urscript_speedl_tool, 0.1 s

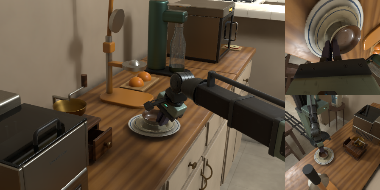R 83 577 1192, -30 90 32, -63 -44 64, 7. Camera 627, 1 38 93, 100 -2 0

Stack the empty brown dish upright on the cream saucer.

speedl(in_tool([0.000, 0.000, 0.021, 0.29, -0.01, 0.01]), a=5)
rq_move(240)
